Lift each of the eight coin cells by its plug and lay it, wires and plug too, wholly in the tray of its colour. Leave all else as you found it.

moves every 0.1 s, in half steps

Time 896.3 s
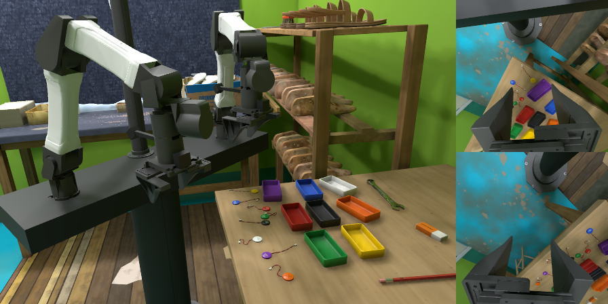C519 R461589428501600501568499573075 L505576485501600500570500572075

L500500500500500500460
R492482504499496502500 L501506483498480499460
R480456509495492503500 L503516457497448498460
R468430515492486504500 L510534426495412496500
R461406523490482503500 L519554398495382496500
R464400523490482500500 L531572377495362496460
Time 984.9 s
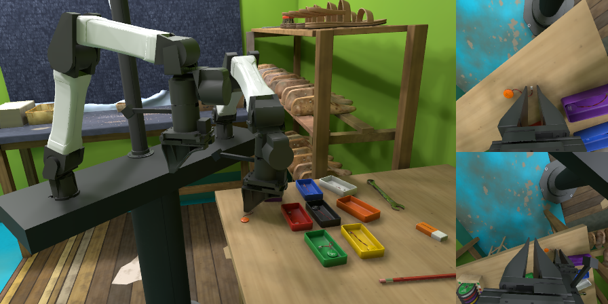C519 R466575429497600497525504597010 L506612449497600498538503592018

L492534501502510504500
L492540504505506504500
L492546507508504503500
L494548508
L493550509
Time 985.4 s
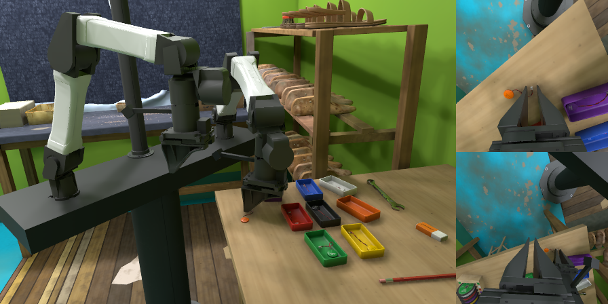C519 R466575429497600497525504597010 L506612449496600498540503592018

L493550509508504503481
hold
hold
L490548497
hold
hold
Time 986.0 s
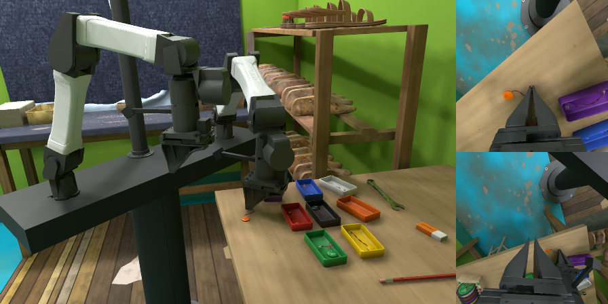C519 R466575429497600497525504597010 L506612450496600500540501591003

L495492496498496499500
L502438491495490493500
L502398481490484490500
L508360468484480485500
L529334454473476479500
L557332448465472477500
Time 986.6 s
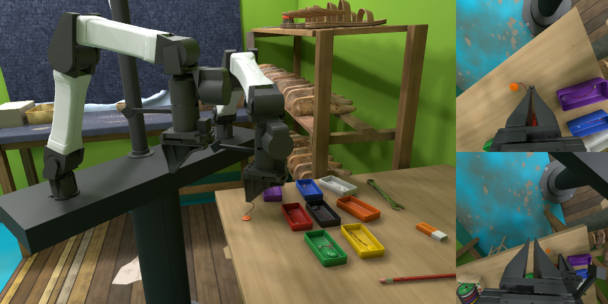C519 R466575429497600497525504597010 L508602448501600497534502594003

L600370454465466477500
L639418462465460480500
L674460470466456481500
L692484473466452481500
L690502466464454484500
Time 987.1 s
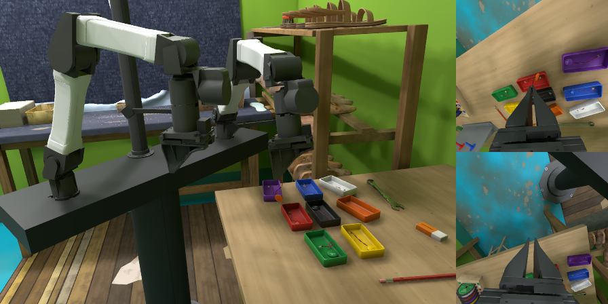C519 R466575429497600497525504597010 L529588441514597480515518597003

L678514462466458488500
L667516459463462491500
L662520463465464493500
L646522467468468495500
L624518473472474496500
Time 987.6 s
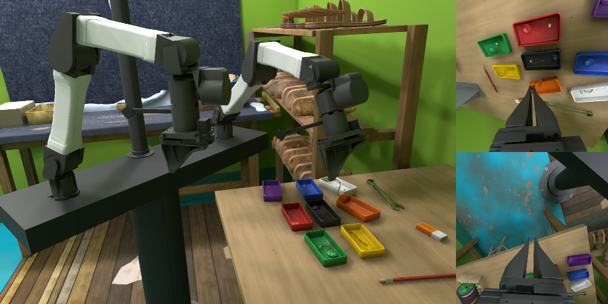C519 R466575429497600497525504597010 L560590438526591468493535593003

L589510474477482497500
L558504475481488498500
L532502479
hold
hold
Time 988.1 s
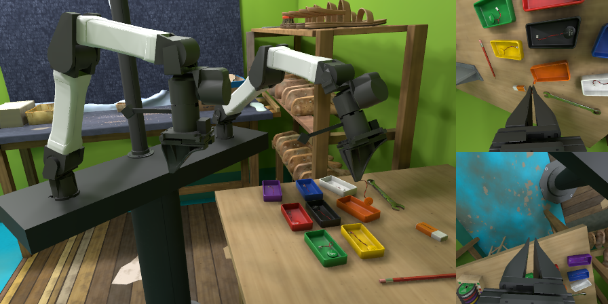C519 R466575429497600497525504597010 L572590437531587462487543589003

hold
hold
hold
hold
hold
